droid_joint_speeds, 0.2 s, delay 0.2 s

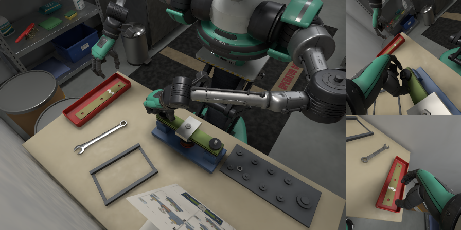R joints 116 103 -105 140 -119 70 -127, 402 -338 953, -1 1 -100, 98 -20 -1, 54, tips 15 12 125, 24 81 125, 7 81 125, -10 40 66, -22 39 60. L joints 105 33 -96 98 119 -58 -43, 446 -25 952, -1 2 -100, 17 99 2, 18, tips 17 -24 107, 17 -71 107, 7 -43 69, -10 -41 61, -21 -39 55. Torso joints 225. Base. Camera 772 282 1542, -46 -38 -80, -60 80 -3

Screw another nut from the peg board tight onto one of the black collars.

[-0.01, 0.00, -0.01, 0.00, -0.01, -0.01, 0.00, 0.44, 0.000, 0.000, 0.000, 0.000, 0.000, 0.000, 0.000, 0.000, 0.000, 0.000, 0.000, 0.000, 0.000, 0.000, 0.000, 0.65, -0.09, -0.62, 0.52, -1.32, 0.39, 2.73, 0.83, 0.000, 0.000, 0.000, 0.000, 0.000, 0.000, 0.001, 0.003, 0.008, 0.000, -0.003, 0.006, -0.002, 0.001, 0.007, 0.003, 0.000, 0.000, 0.00]
